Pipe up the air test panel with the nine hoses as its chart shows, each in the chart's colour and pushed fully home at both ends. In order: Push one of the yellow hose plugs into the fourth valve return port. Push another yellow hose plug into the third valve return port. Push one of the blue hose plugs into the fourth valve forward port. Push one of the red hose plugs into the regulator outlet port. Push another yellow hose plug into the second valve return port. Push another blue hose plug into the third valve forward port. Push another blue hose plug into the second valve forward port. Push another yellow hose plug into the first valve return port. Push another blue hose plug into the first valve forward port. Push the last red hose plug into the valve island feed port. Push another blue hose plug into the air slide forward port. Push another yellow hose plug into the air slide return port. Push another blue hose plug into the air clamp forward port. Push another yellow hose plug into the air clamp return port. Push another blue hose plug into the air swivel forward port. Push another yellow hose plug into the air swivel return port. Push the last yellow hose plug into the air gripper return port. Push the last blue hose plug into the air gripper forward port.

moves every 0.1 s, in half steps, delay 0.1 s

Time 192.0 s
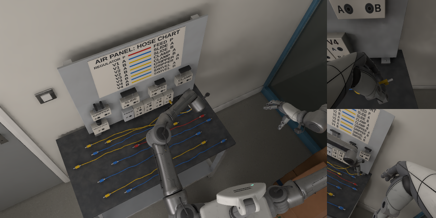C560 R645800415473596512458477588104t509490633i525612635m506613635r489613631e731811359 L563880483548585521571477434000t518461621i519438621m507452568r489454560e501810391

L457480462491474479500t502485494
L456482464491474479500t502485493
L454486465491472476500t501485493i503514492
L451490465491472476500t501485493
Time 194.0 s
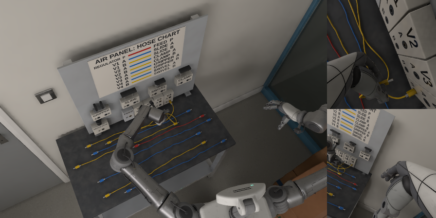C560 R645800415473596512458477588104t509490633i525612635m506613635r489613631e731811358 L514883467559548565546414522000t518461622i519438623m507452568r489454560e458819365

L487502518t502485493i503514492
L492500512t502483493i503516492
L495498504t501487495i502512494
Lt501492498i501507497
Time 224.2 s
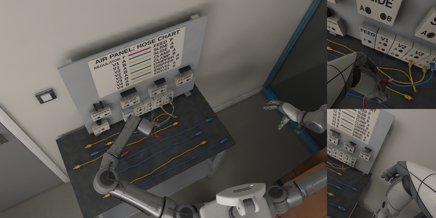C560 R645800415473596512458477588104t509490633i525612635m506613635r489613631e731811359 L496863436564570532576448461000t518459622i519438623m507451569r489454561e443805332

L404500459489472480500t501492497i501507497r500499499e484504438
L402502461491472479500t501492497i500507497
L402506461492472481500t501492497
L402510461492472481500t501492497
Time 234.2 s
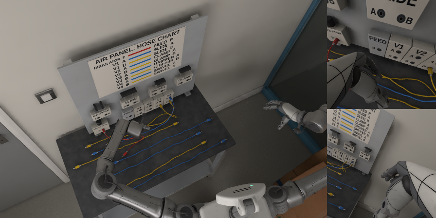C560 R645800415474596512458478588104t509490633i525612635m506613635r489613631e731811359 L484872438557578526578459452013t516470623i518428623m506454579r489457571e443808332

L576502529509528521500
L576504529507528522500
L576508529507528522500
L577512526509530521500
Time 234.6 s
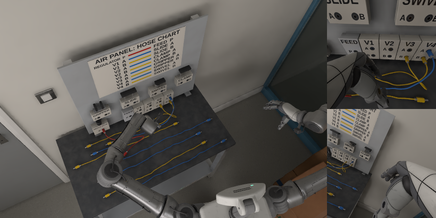C560 R645800415473596512458478588104t509490633i525612635m506613635r489613631e731811359 L500874444549585519570475433013t516470623i518428623m506454579r489457571e448805345

L574518523509530521500
L569530522509528521500e539502558
L562540520509526521500e541506557
L550548514507522518500e534514549
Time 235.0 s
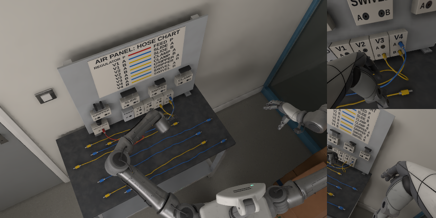C560 R645800415473596512458478588104t509490633i525612635m506613635r489613631e731811359 L516879450538591515556490418013t516470623i518428623m506454579r489457571e456805357

L539548510504516512500e528520542
L525542506503510508500
L514530502
L507516499503502500500
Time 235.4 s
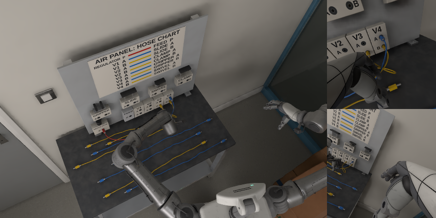C560 R645800415473596512458478588104t509490633i525612635m506613635r489613631e731811359 L525889453530594513545498411013t516470623i518428623m506454579r489457571e463809366

hold
Li500501500
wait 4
L496500498i500501500
hold
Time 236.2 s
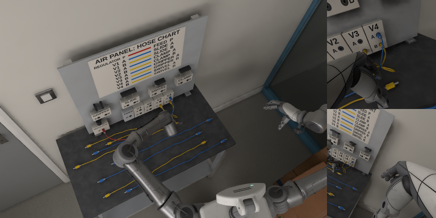C560 R645800415473596512458477588104t509490633i525612635m506613635r489613631e731811359 L526891453530594514545499410013t516470623i518428624m506454579r489457571e463810367

hold
Li500501500
hold
L500500497
L503506500
L507514502
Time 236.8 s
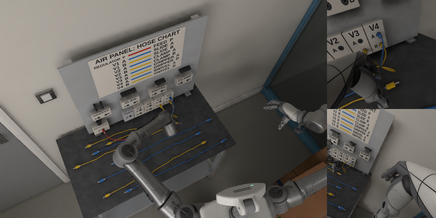C560 R645800415473596512458477588104t509490633i525612635m506613635r489613631e731811359 L526892453530594514545499410013t516470623i518429624m506454579r489457571e463810367

L511520504
L514524504
L512524503
L508520501
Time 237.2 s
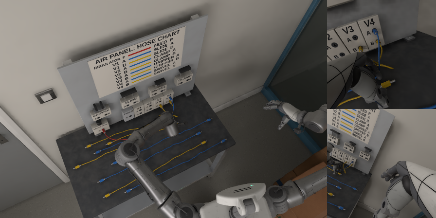C560 R645800415473596512458477588104t509490633i525612635m506613635r489613631e731811359 L528897454530594514545499410013t516470623i518429624m506454579r489457571e465813370

L504514499
L502508499
hold
hold
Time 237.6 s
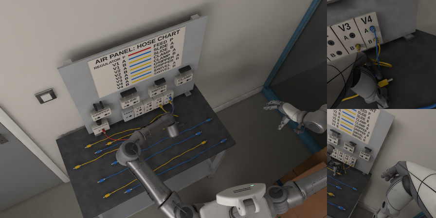C560 R645800415473596512458477588104t509490633i525612635m506613635r489613631e731811359 L529898455530594514545499411013t516470622i518429623m506454579r489457571e466814372

Lt500499500
Lt501495500i500504500
hold
Lt501495500i501505500
Lt501495500
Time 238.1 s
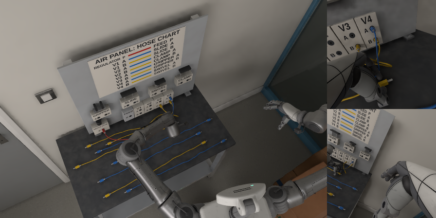C560 R645800415473596512458477588104t509490633i525612635m506613635r489613631e731811359 L529899455530594514545499411008t517466622i518431623m506454579r489457571e466814372

Li501504500
Lt501496500i500504500
Lt501496500
Lt500501500i499500500
Lt501490496i501510496m500499499r500500499
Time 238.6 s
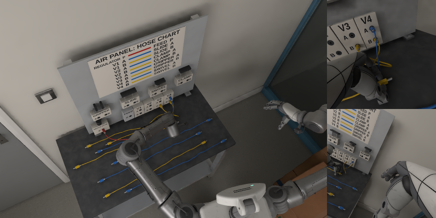C560 R645800415473596512458477588104t509490633i525612635m506613635r489613631e731811359 L529899455530594514545499411002t518461622i519433623m506454579r489457571e466815372

Lt502479490i504521489m500500497r500500497
Lt504469484i507529481m500500496
Lt503473486i506526484m500500497r500500497
Lt503477489i505523487m500500497r500500497
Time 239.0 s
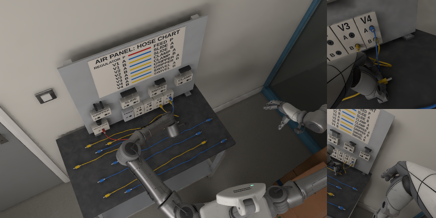C560 R645800415473596512458477588104t509490633i525612635m506613635r489613631e731811359 L529899455530594514545499411000t518459621i519436622m506453576r489456569e466815372

L498502497t502481492i504519490m500500497r500500497
Lt501484494i503516493m500500497r500499497
Lt501488496i502513495m500499498
Lt501491497i502510496r500499499
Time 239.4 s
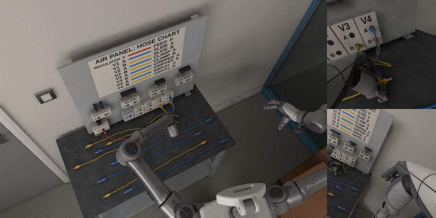C560 R645800415473596512458477588104t509490633i525612635m506613635r489613631e731811359 L529899455530594514545499410000t518459621i519436622m507453572r489456565e466815372

Lt500494499i501507498m500500501r500500501
Lt500497499i501504499m500500503r500500502
hold
Lm500500503r500500502
L500500497t500496499
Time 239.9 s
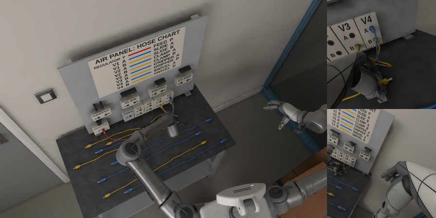C560 R645800415473596512458477588104t509490633i525612635m506613635r489613631e731811359 L529898455530594514545499411000t518459621i519435623m507453574r489455566e466814372

L500496497t500496499
L498488497499496498500t500496499
L496478495498494497500t500496499
L492470493498488494500t500496499i500504499
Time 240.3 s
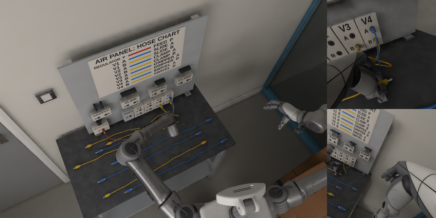C560 R645800416473596512458478588104t509490633i525612635m506613635r489613631e731811359 L529897455531594514546499411000t518459622i519436623m507453576r489455567e466814371

L489462493498482491500t500495498i500505498m500500498r500500498
L488458492497476490500t501494498i501506498m500500497r500500497
L485458491494472487500t500493497i501507497m500500497e498480491
L483462491493468485500t500492497i501508497m500500497r500499497e498480491
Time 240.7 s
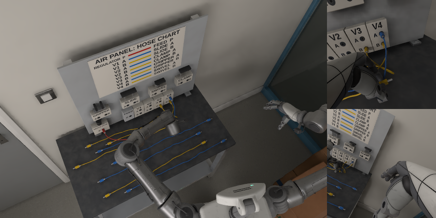C560 R645800415473596512458477588104t509490633i525612635m506613635r489613631e731811359 L528890454534593517557494418000t518459622i519436623m507453574r489455565e465811369

L483464491495468484500t501492497m500500497
L484464492496468485500t500492497i501507497m500499497r500499498
L482466494494468487500r500499498
L481468492493468485500t501490496i502508496m500499498
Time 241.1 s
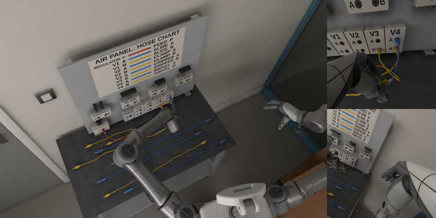C560 R645800415473596512458477588104t509490633i525612635m506613635r489613631e731811359 L524882452540589522573483434000t518459622i519437623m507453570r489454562e463807366

L478472492495468484500t501491497
L475476492496468485500t501492497i501507497
L471478490493468485500t501492497
L470484491493468485500t501492497
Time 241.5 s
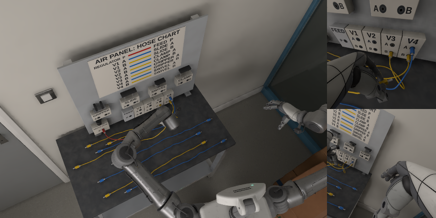C560 R645800415473596512458477588104t509490633i525612635m506613635r489613631e731811359 L520876451544585529585472455000t518459622i519437623m507452568r489454561e462805364

L468492492496468485500t501492497
L465500495496468485500t501492497r500500499
L465506495495468484500t501492497
L468512498493468485500t501492497
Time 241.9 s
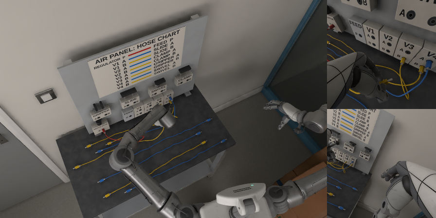C560 R645800415473596512458477588104t509490633i525612635m506613635r489613631e731811359 L513874450545581537589460478000t518459622i519437623m507452568r489454560e459805361

L467516501493468485500t501492497
L468518505496468485500t501491496i502508496
L471518508496468485500t501489495i502510495e502510506
L474520513494468487500t501487494i502512494
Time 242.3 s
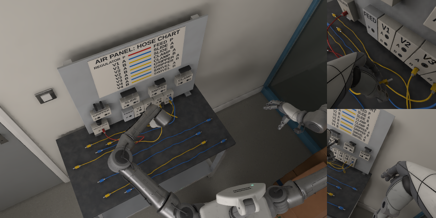C560 R645800415473596512458477588104t509490633i525612635m506613635r489613631e731811359 L506877451545578545586449502000t518459622i519437623m507452568r489454560e457808360

L477518516494468487500t501485494i502513494
L477520519496468485500t502484493i503515493
L477518523496470485500t502483492i503516492
L479514525496476488500t502483492
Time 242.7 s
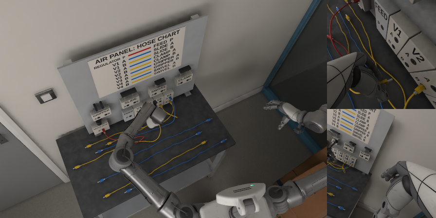C560 R645800415473596512458477588104t509490633i525612635m506613635r489613631e731811359 L501882455541575552577441524000t518459622i519437623m507452568r489454560e458811363

L483508527498480491500t502483492
L485504522501488494500t502483492
L487502518500494497500t502483492
L490500513t502484493i503514493
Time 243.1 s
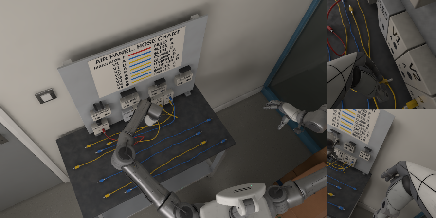C560 R645800415473596512458477588104t509490633i525612635m506613635r489613631e731811359 L496884461538573556568436537000t518459622i519437623m507452568r489454560e460815366

L493498508t501489495i502509495
L497498502t501492497i501506497
Lt501492497
Lt501492497
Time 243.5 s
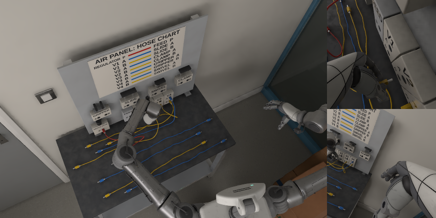C560 R645800415473596512458477588104t509490633i525612635m506613635r489613631e731811359 L495884464538573556567436537000t518459622i519437623m507452568r489454560e461816367

Lt501492497
hold
hold
hold
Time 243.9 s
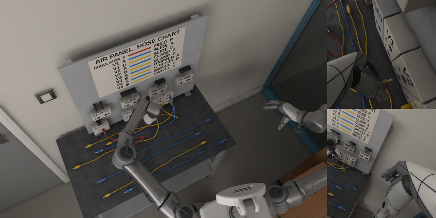C560 R645800415473596512458477588104t509490633i525612635m506613635r489613631e731811359 L495885464538573557567436537000t518459623i519437623m507452568r489454560e461816367

hold
hold
L499498498
L497496502
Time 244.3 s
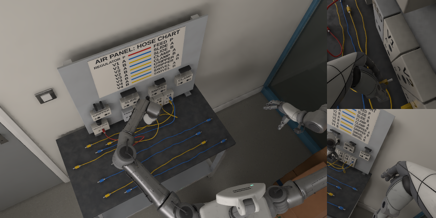C560 R645800415473596512458477588104t509490633i525612635m506613635r489613631e731811359 L495884464538573557567436537000t518459623i519437623m507452568r489454560e461816367

L495496507499502498500
L495496509
L493498511500502500500
L492498512
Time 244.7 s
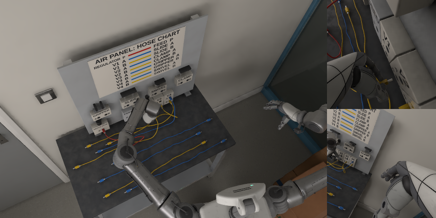C560 R645800415473596512458477588104t509490633i525612635m506613635r489613631e731811359 L494884465539573556567436537000t518459623i519437623m507452568r489454560e462816368

L492498512
L495498509
L497498505
hold
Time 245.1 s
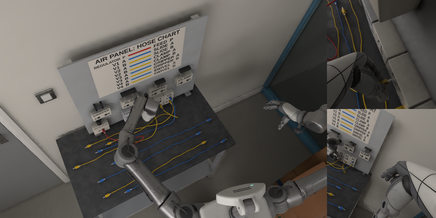C560 R645800415473596512458477588104t509490633i525612635m506613635r489613631e731811359 L493884468539573555567436537000t518459623i519437623m507452568r489454560e463817370

Lt501491496i501507497
L497498500t501490495i501509496
Lt501488494i502511495
Lt502484492i503515492r500500501
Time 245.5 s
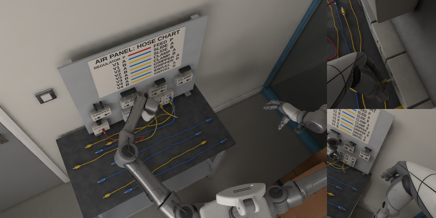C560 R645800415473596512458477588104t509490633i525612635m506613635r489613631e731811359 L493884469539573556567436537000t518459622i519437623m507452568r489454560e463817370

L498498501t503474487i505523486m500500501
Lt504469482i506528481
L498500504t504469482
Lt505468481i507530480m500500499
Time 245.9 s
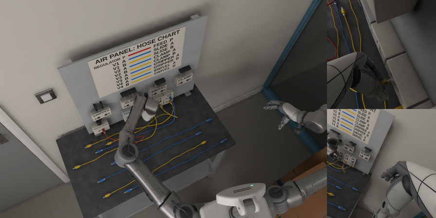C560 R645800415473596512458477588104t509490633i525612635m506613635r489613631e731811359 L493884469539573556567436537000t518458622i519437623m507452569r489454561e463817370

L495498507t504468481
L495498509t504469481
L493500511t504469481r500500499
L492500512t504469481
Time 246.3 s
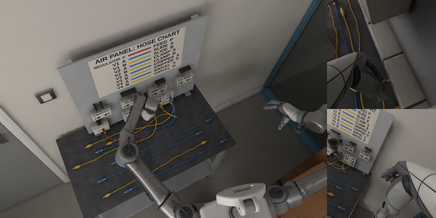C560 R645800415473596512458477588104t509490633i525612635m506613635r489613631e731811359 L492884470539573555567436537000t518458623i519437623m507452568r489454561e464818371

L491500515t504469481
L490500516t504469481
L492500512t504469481i507530479
Lt504469481
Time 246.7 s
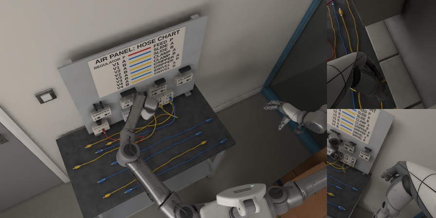C560 R645800415473596512458477588104t509490633i525612635m506613635r489613631e731812359 L492884471539573555567436537000t518458622i519437623m507452568r489454560e465819372

L495498504t504469481
L497498500t504469481
L499498498t504469481
Lt504469481
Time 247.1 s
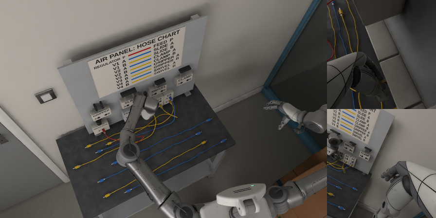C560 R645800415473596512458477588104t509490633i525612635m506613635r489613631e731812359 L492884471539573556567436537000t518458622i519437623m507452568r489454560e465818372

Lt504469481
Lt504469481
L499498498t504469481
Lt504469481
Lt504469481
Lt504469481
Lt504469481
Lt504469481
Lt504469481
Lt504469481
Lt504470483i507529481
Lt502485493i503515492
Lt500500499i500501500
Lt500501500i500499500
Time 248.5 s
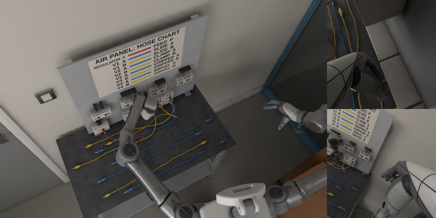C560 R645800415473596512458477588104t509490633i525612635m506613635r489613631e731811359 L492884471539573556567436537000t518458622i519437623m507452568r489454560e465818371

hold
Lt500501500i500499500
Li500498500
Lt499506500i499494500m500500501r500501501
Lt499510500i499490500m500501506r500502505
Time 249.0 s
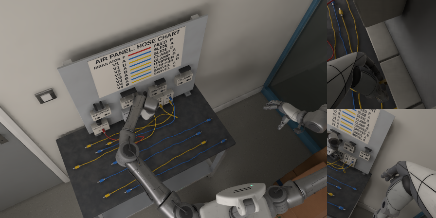C560 R645800415473596512458477588104t509490633i525612635m506613635r489613631e731811359 L492884471539573556567436537001t518460622i519434624m507452568r489454560e465818371

Li499493500r500501506
Li500499500m500500507r500501506
Li500503500m500500506r500501506
Lm500500505r500501505
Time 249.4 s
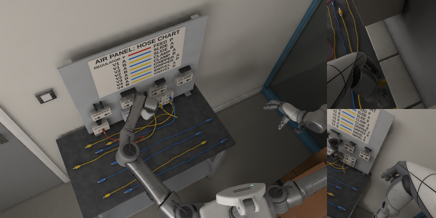C560 R645800415473596512458477588104t509490633i525612635m506613635r489613631e731811359 L492884471539573556567436537014t516469622i518426624m507453574r489455566e465818371

Lm500500503
Lm500500502
L499496496
L497494492
